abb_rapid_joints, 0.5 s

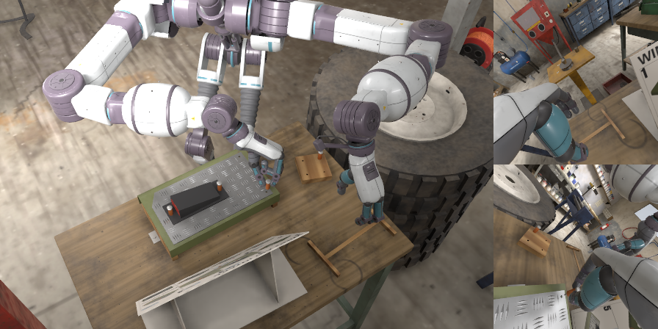R joints 121 16 -85 108 72 -52 -3, 621 271 126, 33 12 -94, -8 99 9, 0, tips 21 46 153, 24 74 155, 9 55 79. L joints 151 73 -106 104 74 -90 72, 706 506 205, -13 -12 -98, -72 -67 17, 68, tips 22 -13 153, 33 -102 155, 9 -102 154. Torso joints 350. Base. Camera 1430 373 1255, -60 -12 -79, -19 98 0
T_ROB_R: MoveAbsJ [121.3,16.1,-85.0,108.2,72.0,-51.7,-2.6], vmax, fine, tool0;
T_ROB_R: g_MoveTo 0.0;
T_ROB_R: Set_thumb [21.2,46.1,153.4];
T_ROB_R: Set_index [23.8,74.3,154.7];
T_ROB_R: Set_middle [9.1,55.1,78.9];
T_ROB_L: MoveAbsJ [150.7,73.3,-106.3,104.1,74.3,-90.0,71.5], vmax, fine, tool0;
T_ROB_L: g_MoveTo 68.5;
T_ROB_L: Set_thumb [21.5,-13.2,153.0];
T_ROB_L: Set_index [33.4,-102.2,154.6];
T_ROB_L: Set_middle [9.3,-101.9,154.1];
Set_torso [349.7];
Set_base [0.0,0.0,0.0];

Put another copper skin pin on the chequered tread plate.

T_ROB_R: MoveAbsJ [119.9,16.8,-84.7,108.4,72.4,-50.8,-2.6], vmax, fine, tool0;
T_ROB_R: Set_thumb [22.0,54.0,150.5];
T_ROB_R: Set_index [24.9,66.3,152.3];
T_ROB_R: Set_middle [9.1,55.2,78.9];
T_ROB_L: g_MoveTo 68.7;
T_ROB_L: Set_thumb [21.8,-13.3,153.0];
T_ROB_L: Set_index [33.4,-102.0,154.6];
T_ROB_L: Set_middle [9.3,-101.6,154.0];
